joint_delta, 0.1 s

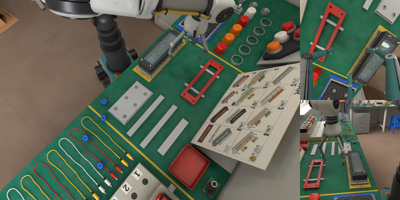R joints 121 -9 -113 79 -59 71 58, 435 221 881, -4 -1 -100, -94 -34 4, 118, tips 0 -65 200, 56 33 200, -57 33 200. Torso joints 251. Base. Camera 757 -139 1483, -31 17 -93, 50 87 -1

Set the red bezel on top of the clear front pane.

R461447486349501529418501t500500500i500500500m500500500 B500500500
